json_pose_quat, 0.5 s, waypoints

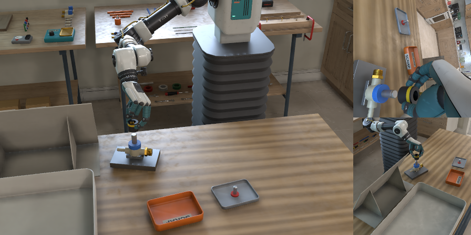R 510 -495 158, 33 -35 -88, 74 68 0, 27, tips 15 25 124, 24 67 125, 5 68 124, -10 43 56, -22 42 51. Base. Camera 1708 -554 945, -83 14 -54, 17 99 0
{"arm": {"position": [0.510, -0.495, 0.158], "rotation": [0.226, 0.390, 0.887, -0.097], "gripper": 0.027, "thumb": [0.015, 0.025, 0.124], "index": [0.024, 0.067, 0.125], "middle": [0.005, 0.068, 0.124], "ring": [-0.010, 0.043, 0.056], "little": [-0.022, 0.042, 0.051]}, "base": [0.000, 0.000, 0.000]}

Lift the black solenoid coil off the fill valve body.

{"arm": {"position": [0.519, -0.421, 0.154], "rotation": [0.217, 0.335, 0.913, -0.082], "gripper": 0.012, "thumb": [0.019, 0.066, 0.105], "index": [0.021, 0.046, 0.118], "middle": [0.005, 0.048, 0.116]}, "base": [0.000, -0.001, 0.000]}
